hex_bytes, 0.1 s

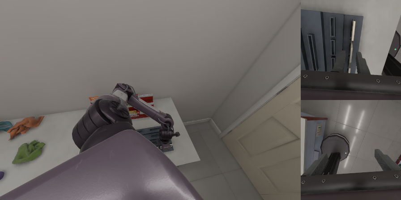R 463 395 -161, 0 100 0, 55 0 -84, 110. L 90 764 261, 0 100 0, 17 0 -98, 24. Base. Head 57 46. Camera 839, 0 73 69, 100 0 0

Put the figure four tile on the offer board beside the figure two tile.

800800800800800800000801805833800800800C84800800800800800
